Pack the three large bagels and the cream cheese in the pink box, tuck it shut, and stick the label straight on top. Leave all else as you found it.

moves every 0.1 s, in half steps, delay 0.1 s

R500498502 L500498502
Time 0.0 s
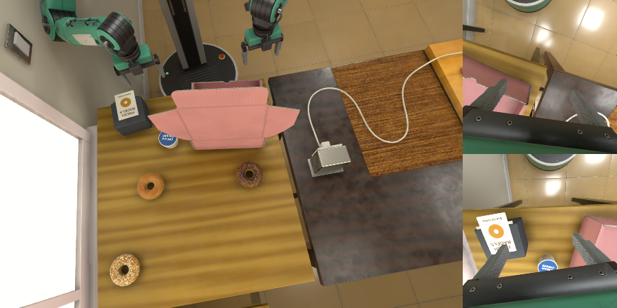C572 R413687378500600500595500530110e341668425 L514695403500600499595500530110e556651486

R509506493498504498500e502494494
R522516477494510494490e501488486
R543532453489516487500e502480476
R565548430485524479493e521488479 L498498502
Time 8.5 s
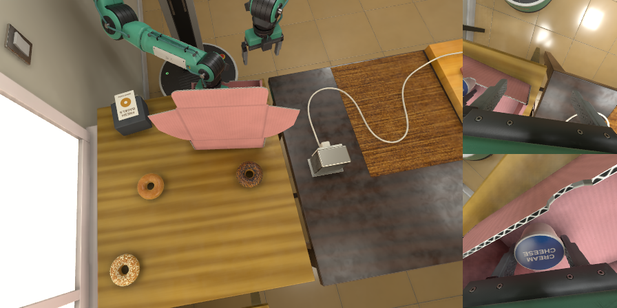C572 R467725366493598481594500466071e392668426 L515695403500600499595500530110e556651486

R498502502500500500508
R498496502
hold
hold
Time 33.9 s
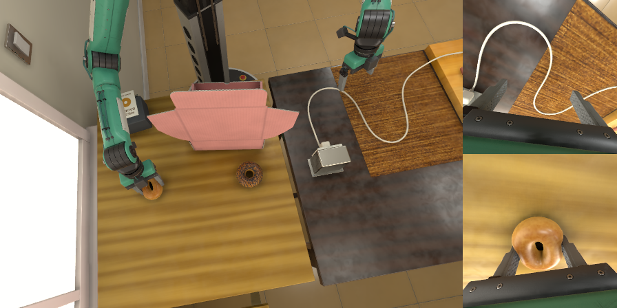C572 R413727291513596473590500544066e376678394 L596696376516597483587494549110e612652475

R498436506e490492493
R496418506498500500503e489490491
R498426506
R500450504500500500497
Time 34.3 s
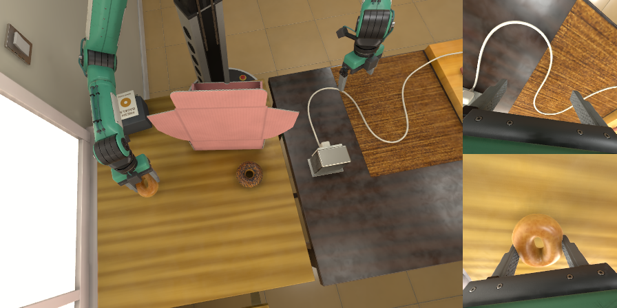C572 R412714291513595472590500544069e374677394 L596696376516597483587494549110e612652475

R500474504
hold
hold
hold
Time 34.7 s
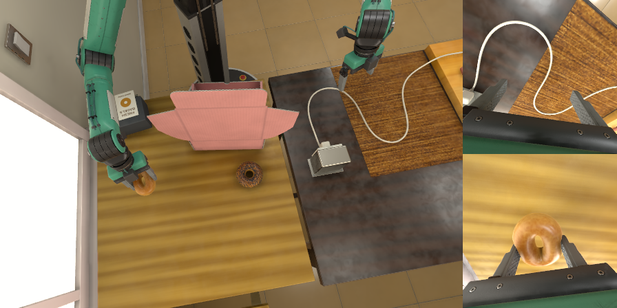C572 R412710292513595473590500544066e373675393 L596696376516597483587494549110e612652475

hold
R500498502500500500503
hold
hold
R500496502500500500497
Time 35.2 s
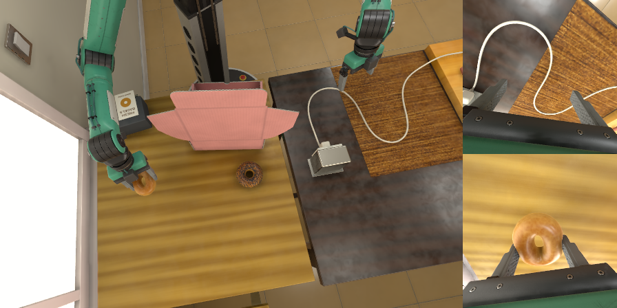C572 R412710292513595473590500544069e373675393 L596696376516597483587494549110e612652475

R500496506
R498492522498500494500
R497486544495500488500
R497480576495500482500
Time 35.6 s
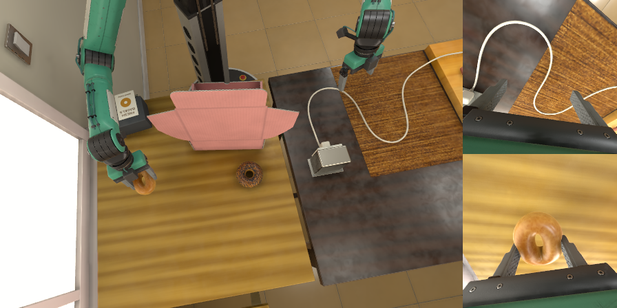C572 R412709294516595472590498544066e372676398 L596696376516597483587494549110e612652475

R501474602500502478500
R516470617509500481500
R532472618521496485500
R548474618531492492500
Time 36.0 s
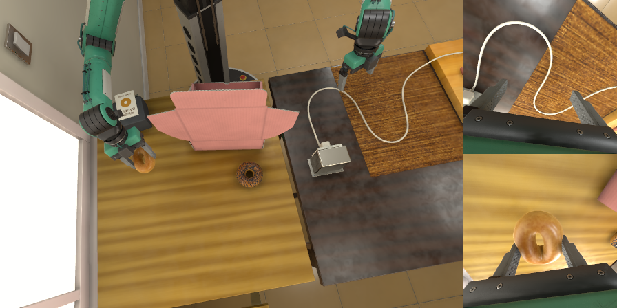C572 R414703316529592475589484544066e370677417 L596696377516597483587494549110e612652475

R556474612534490496500
R567476605534488498500e471478490
R577478600530486500500e450460469 L500498502
R588484586518484503500e467472456
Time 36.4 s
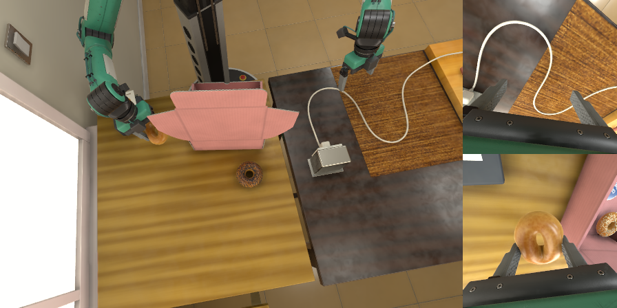C572 R425699336533594496585472544066e367675418 L596696376515597483587495549110e612652475

R602488569506482504500e480480439
R611494550496482506500e505498428
R614498534486482505500e539522430
R619502522478480506500e565540434
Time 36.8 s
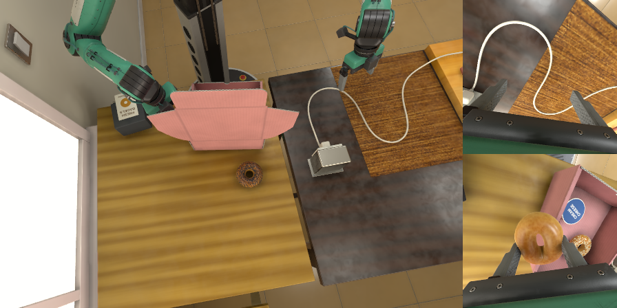C572 R449697352528596505580474554066e365672404 L596696376516597483587494549110e612652475

R621502516473480508500e583546433
R618502510471482508500e595546436
R612502508471482508500e600542445
R586502508478486506500
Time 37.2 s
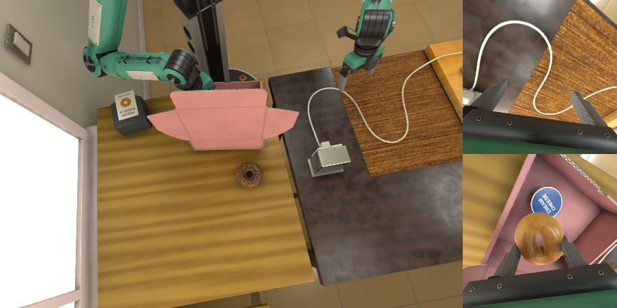C572 R474698355522597489572491568066e384682391 L596696376516597483587494549110e612652475

R558500506486490505500
R528500504
R508498501498498500500
R498498502
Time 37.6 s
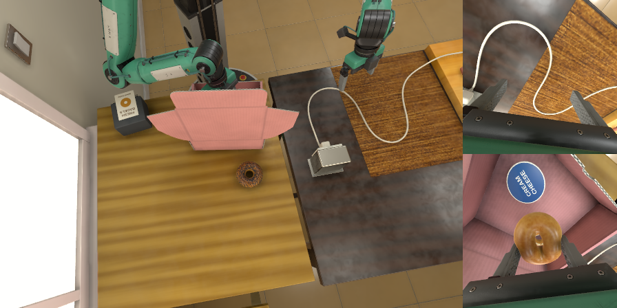C572 R485699356520596482568500573066e392684388 L596696376515597483587495549110e612651475

hold
hold
hold
R498500502
R496500502
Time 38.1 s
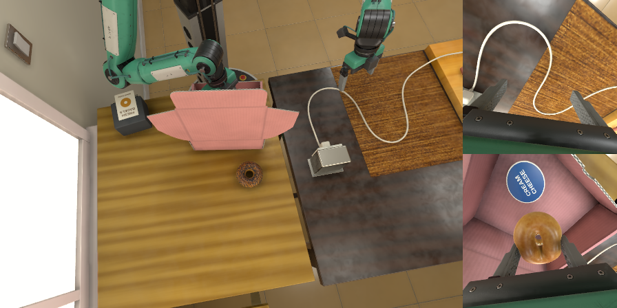C572 R485699356520596482568500573066e392684388 L596696376515597483587495549110e612652475

hold
hold
hold
R507512511
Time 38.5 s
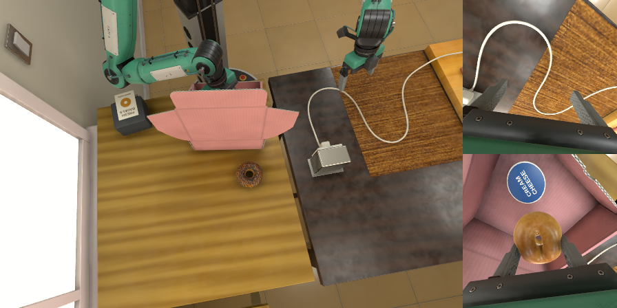C572 R484699356520596482568500573066e391684388 L596696376515597483587495549110e612652475

R515528521
R526546534
R535562543
R533570540
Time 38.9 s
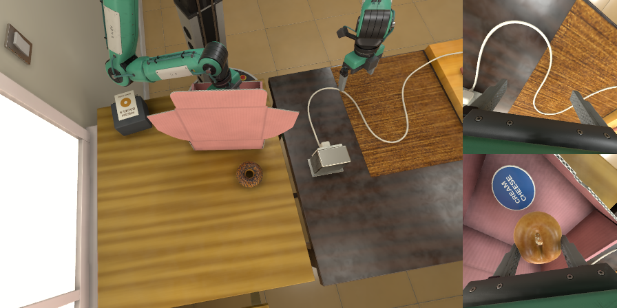C572 R490709362520596482568500573066e394686393 L596696376516597483587495549110e612652475

R526568532
R515562519
R503554508
R498540504
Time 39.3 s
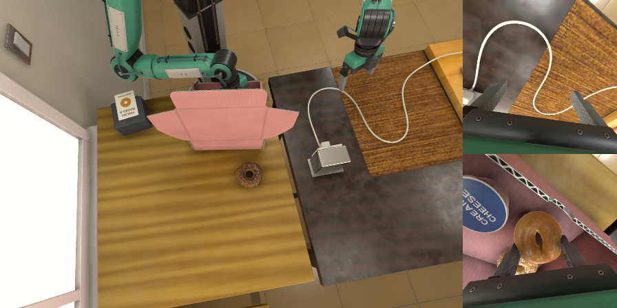C572 R494722366520596482568500573066e394688399 L596696376515597483587495549110e612651475

R498526502
hold
R498502502500500500537
R498500502
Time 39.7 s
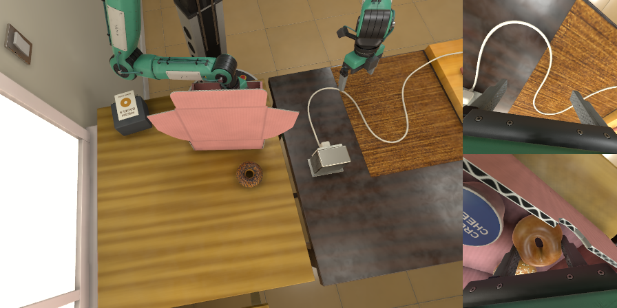C572 R494726366520596482568500573066e394688400 L596696376515597483587495549110e612651475

R498502500
hold
hold
hold
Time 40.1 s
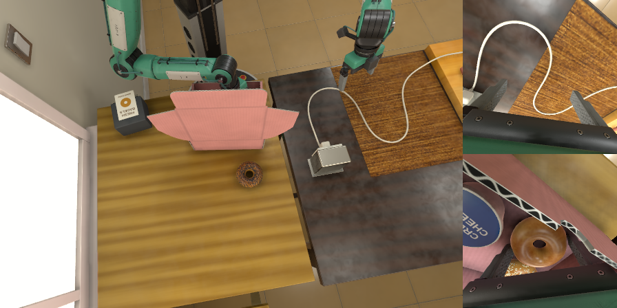C572 R494726366520596482568500573103e394688400 L596696376515597483587495549110e612652475

hold
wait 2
R500484502 L498498500496504500500
R498464500 L496500496492508497500
R494440496 L495502492484512495500
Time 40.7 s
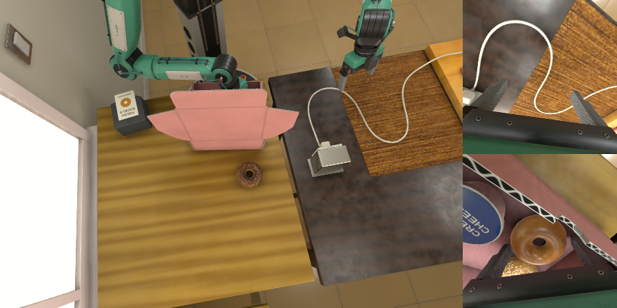C572 R494723366520596482568500573103e394688399 L596696376516597480588495546110e612652476

R487422489 L493502489478516495500
R472406476 L491502489476518494500
R461402461498500498500 L491502487474518492500
R471412448487490489500 L493502487475518490500
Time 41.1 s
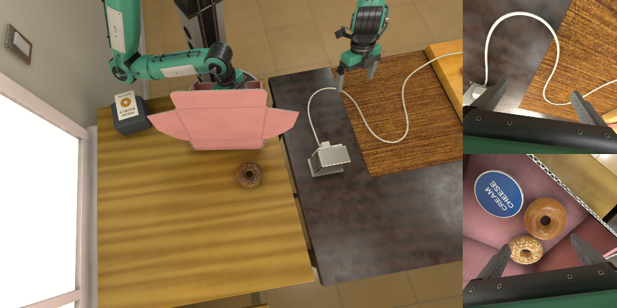C572 R489704361521596481568500573103e393686392 L594697373516591462593498536110e612653483

R490430441475480478500 L491500485475518490500
R516458443464472469500 L491502487477518488500
R533482452456468465500 L493502489477516488500
R532494466460474471500 L494500494483512491500
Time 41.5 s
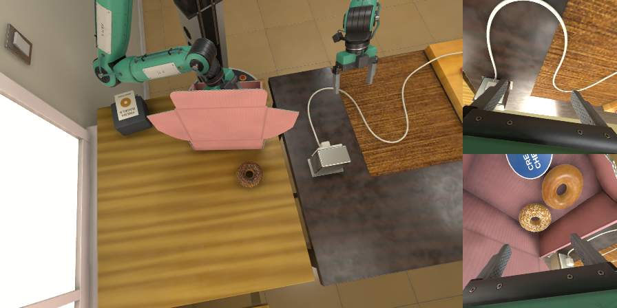C572 R491694349544583466553507584103e381679388 L593698370517581445597495523110e612654489

R523496482471484480500 L496498496488508495500
R513498491485492489500 L498500498494504498500
hold
hold
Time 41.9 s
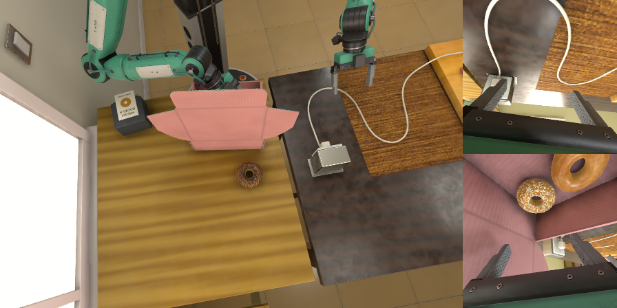C572 R494694346554573459548513587103e377677390 L593698369517578440598494520110e611654491

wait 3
L498498502
hold
hold
L498498502 B500501498
B500506492
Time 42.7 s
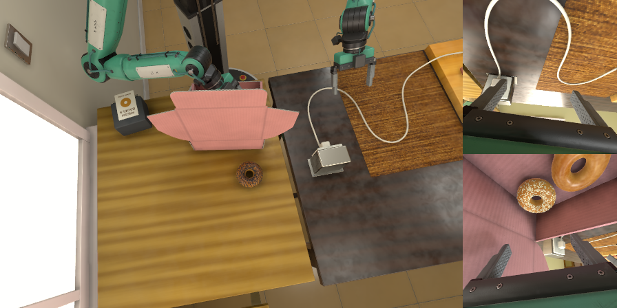C572 R494694346554573459548513587103e377677390 L592698369517578440598494520110e611654491

B499512482
B499519472
B499525463
B499531455
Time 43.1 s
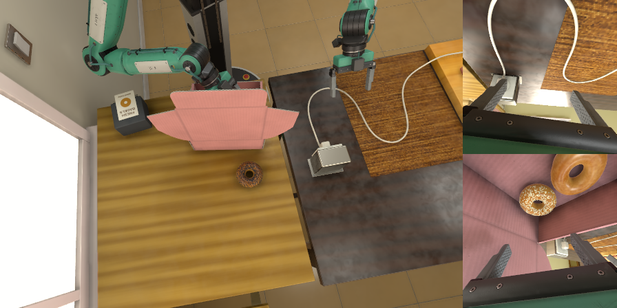C572 R490694349551573455554513583103e377677402 L590698364513578439599494512110e619654484

B498536447
B498540440
B499545433
B499548428
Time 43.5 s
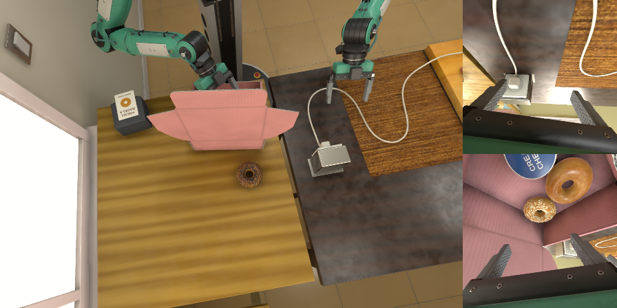C572 R483694357542573447568513572103e381677429 L584698355501578437600494495110e633654468

B499551424
B499553421
B500555419
B500555418
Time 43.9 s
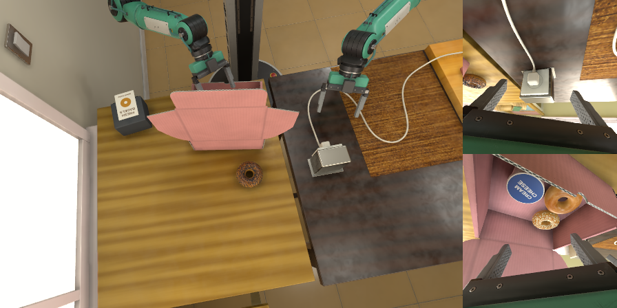C572 R477694368531573439581513557103e389677454 L575698345489578439596494474110e645654449

B500555419
B499554420
R500500502 B499552423
B499549426
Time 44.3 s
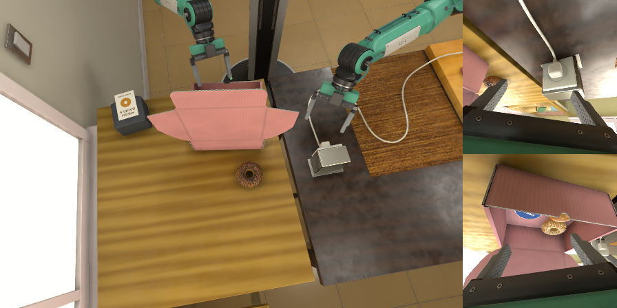C572 R472694383513573433594513533103e414677494 L561698335472578444586494449110e656654412

B499546431
B499542438
B499538443
B499533451
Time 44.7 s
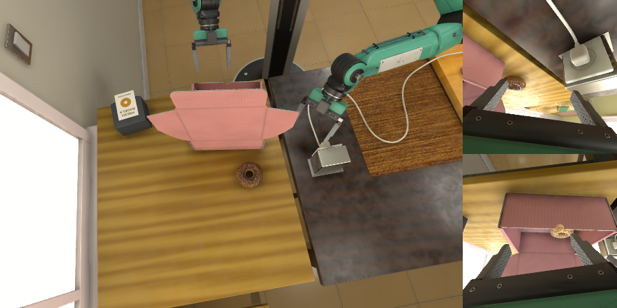C572 R472694394500573432598513514103e436677514 L549698330462578450575494434110e657654388

B499527459
B499521469
B499515478
B499509487
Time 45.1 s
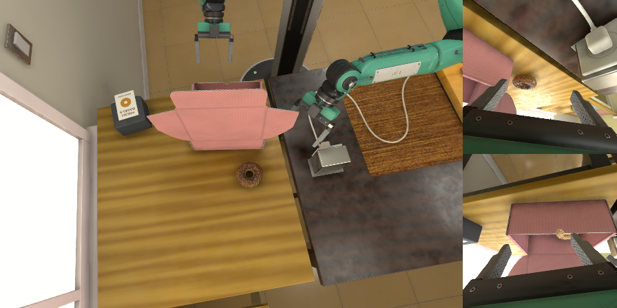C572 R472694400493573432599513504103e448677523 L542698328457578454568494427110e656654375

hold
hold
L489498507497508508500
L481500511495518518500
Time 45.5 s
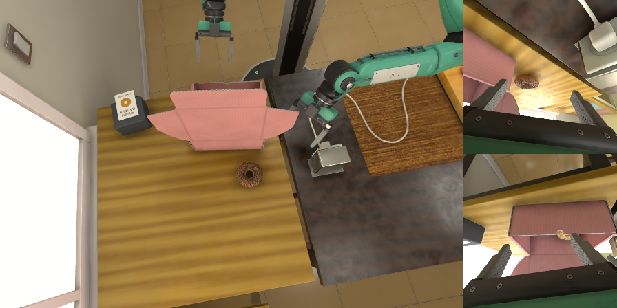C572 R472694401493573432599513503103e449677524 L541698329454577455566495425110e657654375

L471504514490532527500
L463506510486542533500
L461510477486548523500
L466514442490550505500
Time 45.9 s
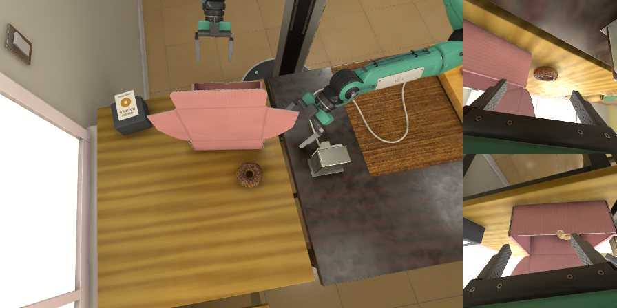C572 R472694401492573432599513503103e449677524 L533700329430563466542499409110e660651374

L474514418493542491500
L480514408497536482500
L466518415502532478500
L439520426504532476500
